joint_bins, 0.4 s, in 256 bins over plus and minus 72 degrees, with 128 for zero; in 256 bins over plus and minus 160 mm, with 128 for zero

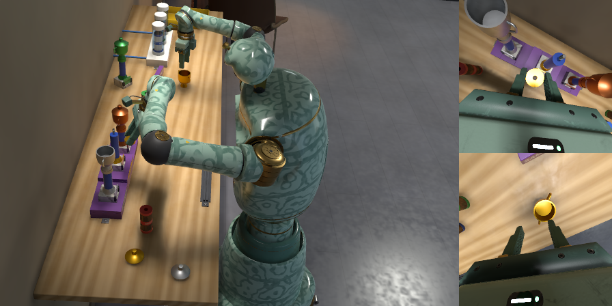R joints 118 96 -95 93 -134 123 -28, 380 -600 136, 0 0 -100, -31 -95 0, 50. L joints 118 15 -91 107 117 -120 -34, 521 32 204, 48 13 -87, 26 -97 -1, 35. Torso joints 226. Base. Camera 289 1364 1259, -6 -77 -63, -100 0 9

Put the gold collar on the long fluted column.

128 128 128 128 128 128 128 115 132 116 133 106 133 124 119 58 128 128 128 128
